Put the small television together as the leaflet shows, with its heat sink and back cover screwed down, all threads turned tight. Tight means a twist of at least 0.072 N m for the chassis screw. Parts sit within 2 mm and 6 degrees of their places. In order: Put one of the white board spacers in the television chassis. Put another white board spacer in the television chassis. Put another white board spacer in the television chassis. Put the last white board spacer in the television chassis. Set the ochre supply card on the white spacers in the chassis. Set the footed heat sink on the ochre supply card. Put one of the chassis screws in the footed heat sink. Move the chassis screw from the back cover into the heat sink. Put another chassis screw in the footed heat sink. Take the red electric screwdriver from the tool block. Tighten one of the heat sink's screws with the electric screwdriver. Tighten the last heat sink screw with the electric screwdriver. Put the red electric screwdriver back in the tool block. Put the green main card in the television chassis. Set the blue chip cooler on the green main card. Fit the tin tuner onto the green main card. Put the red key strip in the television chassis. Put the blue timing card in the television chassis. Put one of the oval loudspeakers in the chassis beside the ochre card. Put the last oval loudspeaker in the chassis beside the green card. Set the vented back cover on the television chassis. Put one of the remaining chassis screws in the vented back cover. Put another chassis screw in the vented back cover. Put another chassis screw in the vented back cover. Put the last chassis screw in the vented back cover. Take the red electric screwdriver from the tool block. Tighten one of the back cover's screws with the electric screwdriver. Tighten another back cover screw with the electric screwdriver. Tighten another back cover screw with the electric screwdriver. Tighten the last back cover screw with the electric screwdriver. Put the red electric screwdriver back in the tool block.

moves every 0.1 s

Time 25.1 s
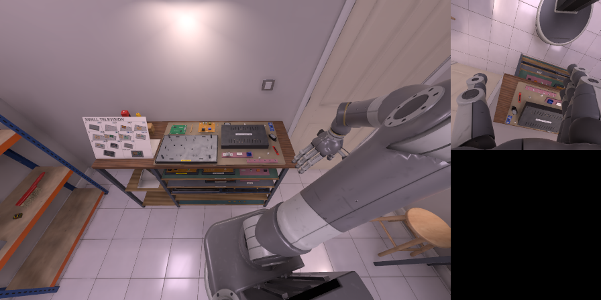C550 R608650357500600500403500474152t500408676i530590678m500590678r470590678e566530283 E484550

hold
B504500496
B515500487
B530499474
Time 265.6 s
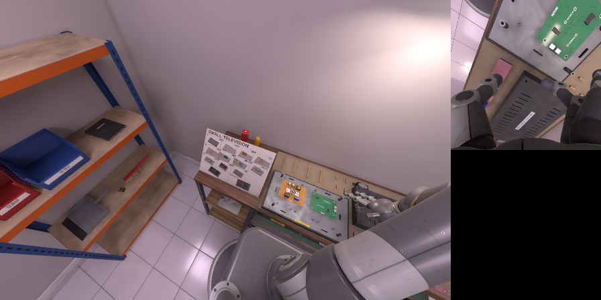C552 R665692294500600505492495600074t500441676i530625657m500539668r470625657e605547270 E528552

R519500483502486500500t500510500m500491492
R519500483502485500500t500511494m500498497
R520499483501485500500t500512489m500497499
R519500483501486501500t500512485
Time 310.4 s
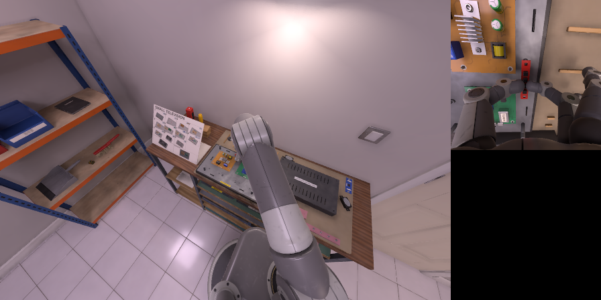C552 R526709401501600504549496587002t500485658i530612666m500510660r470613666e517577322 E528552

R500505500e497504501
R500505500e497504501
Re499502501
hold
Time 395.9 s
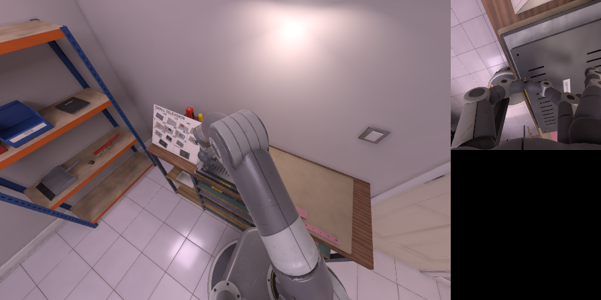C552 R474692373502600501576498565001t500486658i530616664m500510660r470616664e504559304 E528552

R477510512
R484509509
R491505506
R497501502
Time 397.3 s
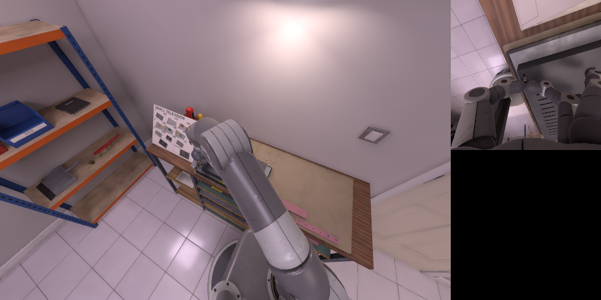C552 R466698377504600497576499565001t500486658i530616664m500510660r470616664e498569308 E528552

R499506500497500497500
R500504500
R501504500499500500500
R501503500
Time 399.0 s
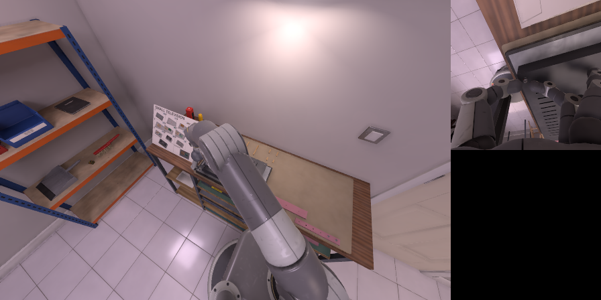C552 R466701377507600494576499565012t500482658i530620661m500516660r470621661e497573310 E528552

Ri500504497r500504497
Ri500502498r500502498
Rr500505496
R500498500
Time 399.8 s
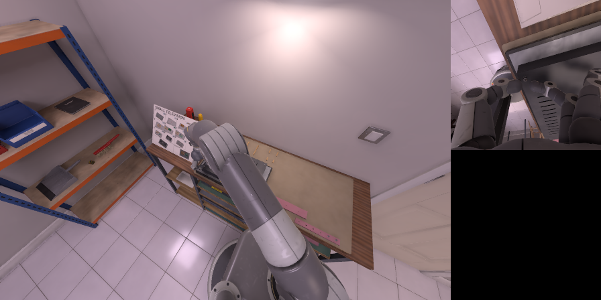C552 R466700377507600494576499565012t500481658i530621660m500517660r470624657e497572310 E528552

hold
Ri500503497
hold
R502494498
R506485496i500503497
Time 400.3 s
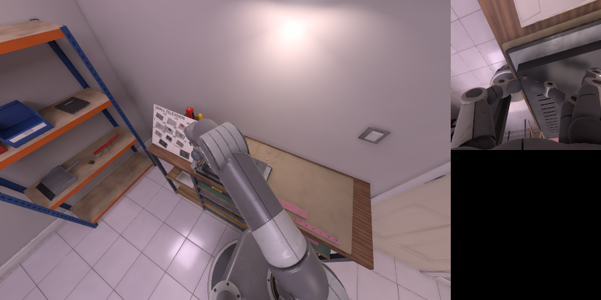C552 R467698376506600494576499565012t500481658i530619662m500517660r470624657e497571309 E528552

R517480491i500506495
R531482483
R543487479500500500500
R552492478
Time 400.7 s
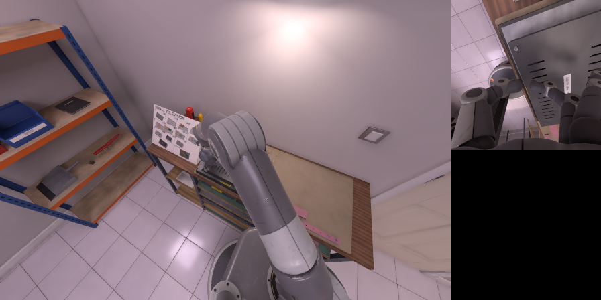C552 R482691369506600495576499565012t500481658i530624658m500517660r470624657e504559304 E528552

R557496479500500500500
R558498480
R558498481500500500500
R557499481
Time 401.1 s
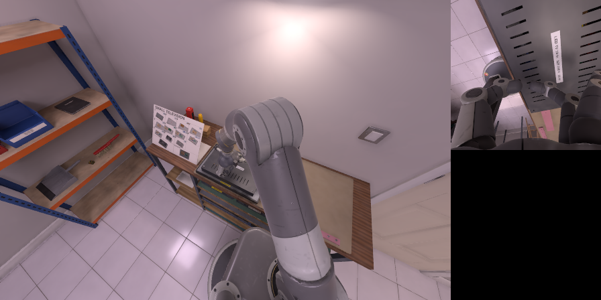C552 R507690360505600496576499565012t500481658i530624657m500517660r470624657e516548300 E528552

R557500481500500500500
R557500481
R557500480501501500500
R556500478
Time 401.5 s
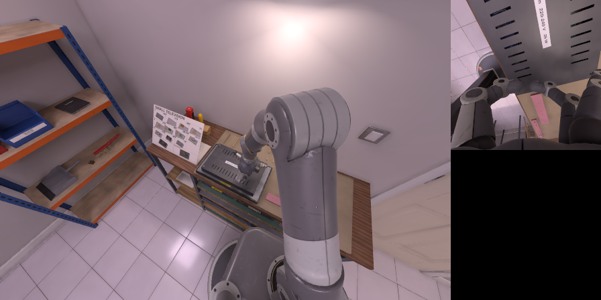C552 R532690351505600497576498565012t500481658i530624657m500517660r470624657e529541297 E528552

R555499476500500500500
R554499473500500500500
R553500470
R551500468501500500500
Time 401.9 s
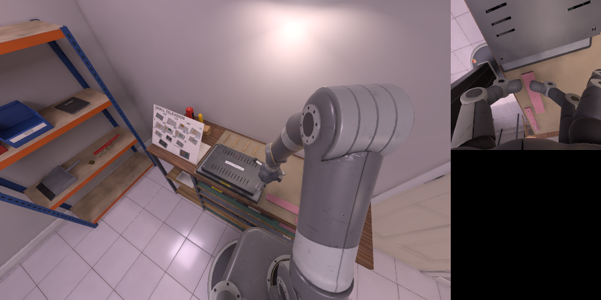C552 R556690339504600498576498565012t500481658i530624657m500517660r470624657e542536292 E528552

R549500466
R548500463500500501500
R547500462
R547500461500501500500
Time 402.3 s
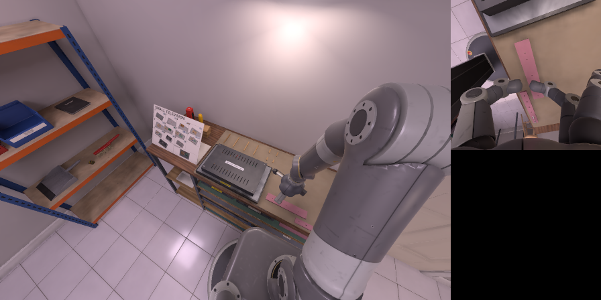C552 R577690322503600499576499565012t500481658i530624657m500517660r470624657e555533285 E528552

R546500460
R545500461500500500500
R545501462501500500500
R545502462
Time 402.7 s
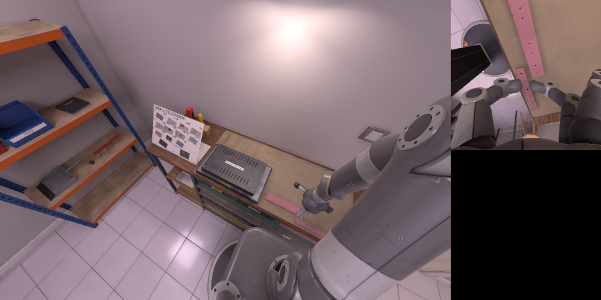C552 R597691305502600501576498565012t500481658i530624657m500517660r470624657e567531277 E528552

R545505463
R544510465
R542515467500500500500
R539520471
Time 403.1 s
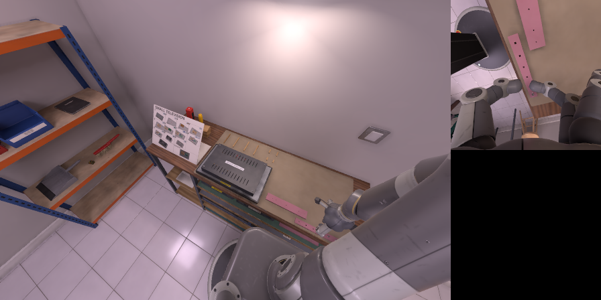C552 R616696289501600501576498565012t500481658i530624657m500517660r470624657e582533271 E528552

R534524476
R527526482
R520525487
R515521491
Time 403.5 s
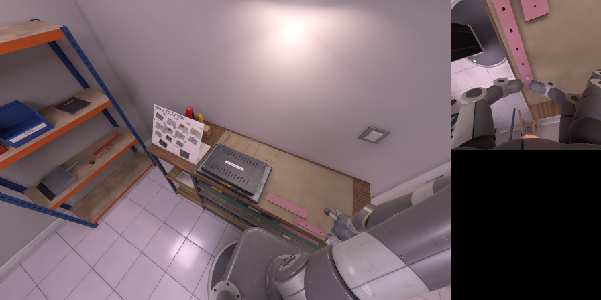C552 R627707282501600501576499565012t500481658i530624657m500517660r470624657e599542270 E528552

R510515494501501500500
R505507497
R501501499
hold
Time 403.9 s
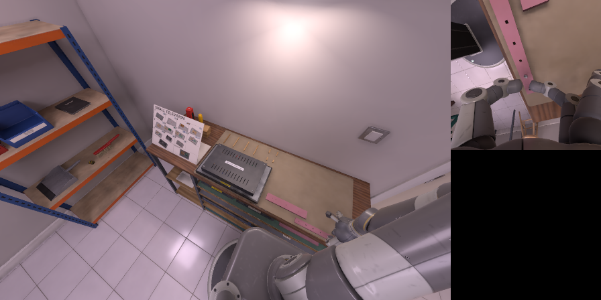C552 R629710281501600501577498564012t500481658i530624657m500517660r470624657e604545269 E528552

hold
hold
hold
hold
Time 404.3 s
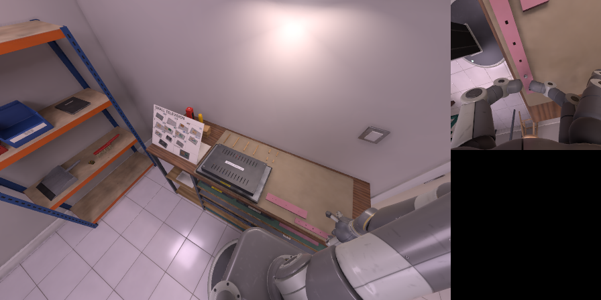C552 R629710281501600501577498564012t500481658i530624657m500517660r470624657e604545269 E528552

R501505500
R502510499
R502511499
R501510500
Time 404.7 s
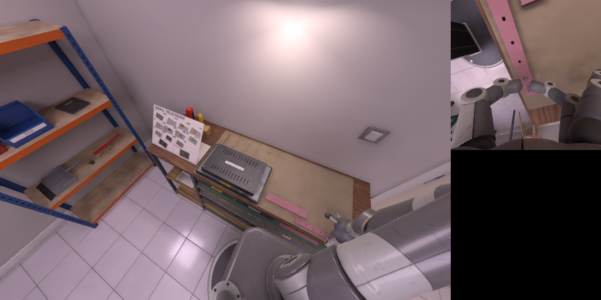C552 R630714280501600501577498564012t500481658i530624657m500517660r470624657e607548269 E528552

R500508500
R500506500
hold
hold
hold
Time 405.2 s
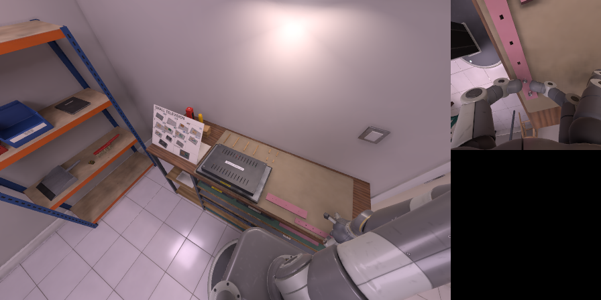C552 R630716281501600501577498564012t500481658i530624657m500517660r470624657e609550270 E528552

R500500500t500505500m500495500
hold
Rt500505500m500495500
Rt500504500m500495500
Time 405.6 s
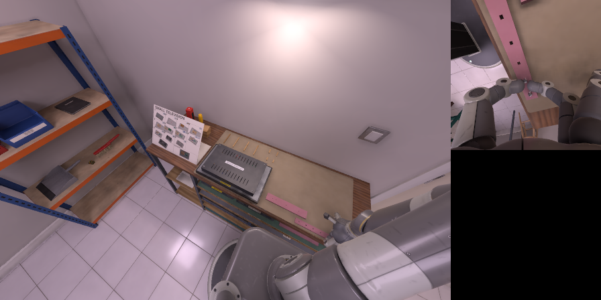C552 R630716281501600501577498564003t500486658i530624657m500512660r470624657e609550270 E528552

Rt500504500m500495500
Rt500504500m500495500
Rt500500499i500499501m500498498r500498501
Ri500497502r500495504
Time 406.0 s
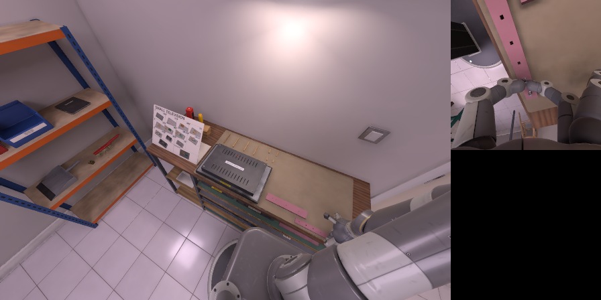C552 R630716281501600501577498564001t500487659i530624658m500511661r470623658e609550270 E528552

Ri500497503r500494505
Ri500497502
Ri500495504r500496503
R500496500
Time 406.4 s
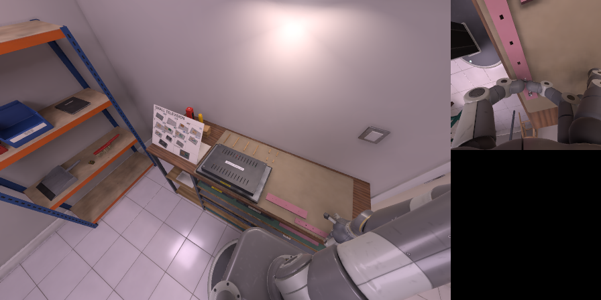C552 R630716280501600501577498564001t500486658i530619662m500510660r470617663e609550270 E528552

R500488500
R496479505
R490473513i500498501r500499501
R484469523
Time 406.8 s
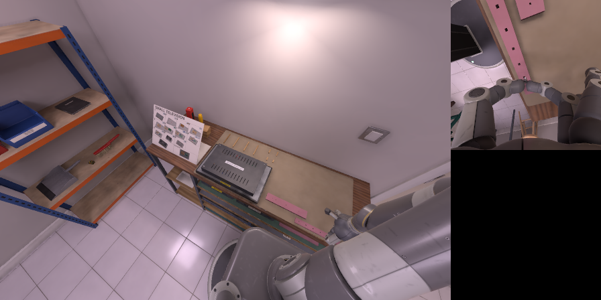C552 R627706285502600502577498564001t500486658i530616664m500510660r470616664e601544270 E528552

R479465532e453476514
R474465538e450479515
R470470544e455484512
R468479547499499500500e463490513
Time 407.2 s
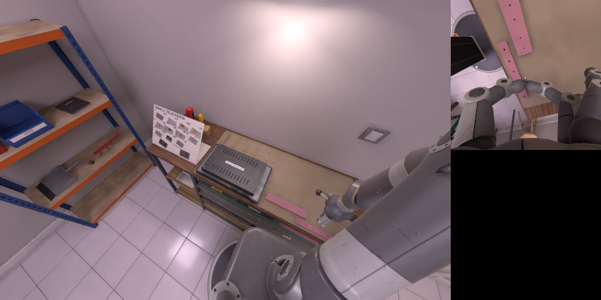C552 R615692302502600502577498564001t500486658i530615664m500510660r470615664e581534275 E528552

R467486550
R465491552
R465496551
R465499551
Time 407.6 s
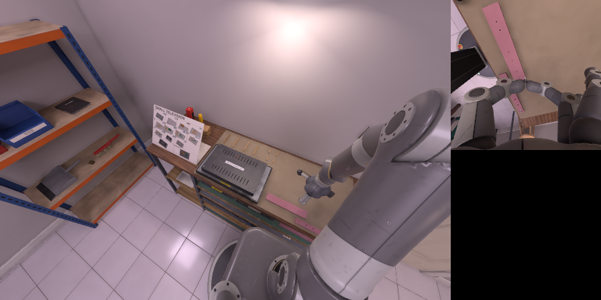C552 R600688325502600500576498565001t500486658i530615664m500510660r470615664e568534283 E528552

R466500551
R465500552
R465501551
R465503551
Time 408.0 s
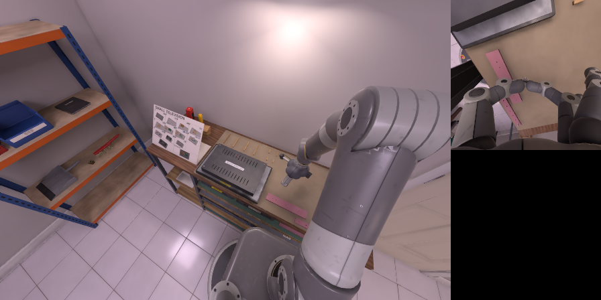C552 R585689348502600500576498565001t500486658i530615664m500510660r470615664e560539294 E528552

R466505551
R467507548
R470508544
R474509538
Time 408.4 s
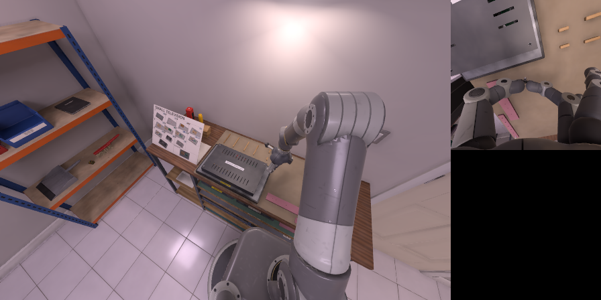C552 R571692369502600500576499565001t500486658i530615664m500510660r470615664e552547306 E528552

R479509532
R483509526
R486507520
R491505512
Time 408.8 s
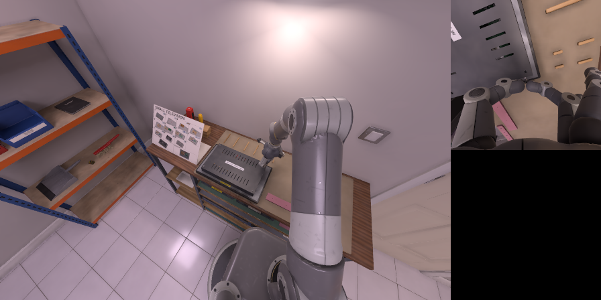C552 R563696379502600500576499565001t500486658i530615664m500510660r470615664e548554313 E528552

R497502505
hold
hold
hold
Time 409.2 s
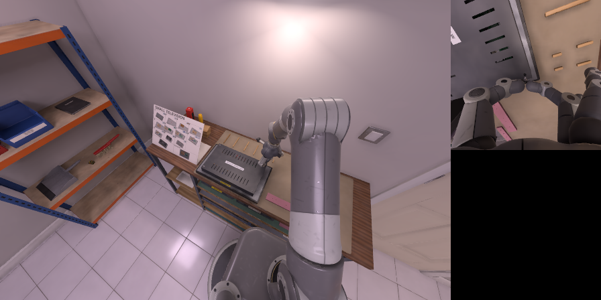C552 R563696380502600501576498565001t500486658i530615664m500510660r470615664e547555314 E528552

hold
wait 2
R499504499
R499509499
R499509500
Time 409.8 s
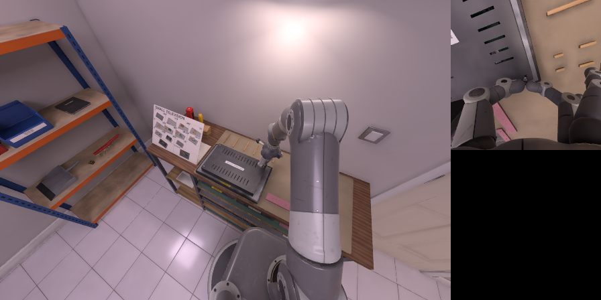C552 R563698380502600501576498565001t500486658i530615664m500510660r470615664e547556314 E528552

R500506500
R500505500
R500504500
R500503500
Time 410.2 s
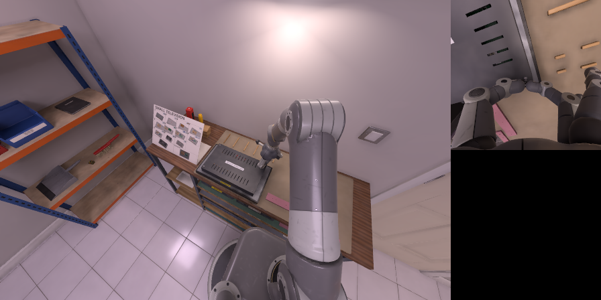C552 R563700380502600501576498565001t500486658i530615664m500510660r470615664e547557315 E528552

R500503500
hold
hold
hold
Rm500499500
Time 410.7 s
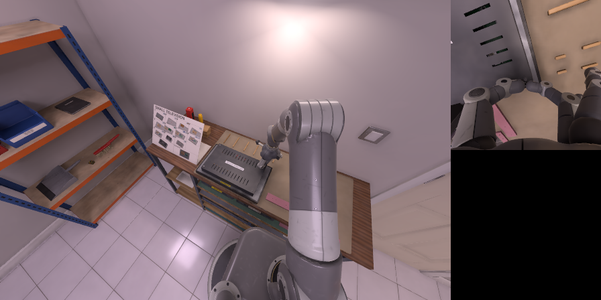C552 R563701380502600501576498565001t500486658i530615664m500510660r470615664e548558316 E528552

Rt500501500m500499500
Rt500498500m500502500
Rt500497500m500503500
Rt500495500m500505500
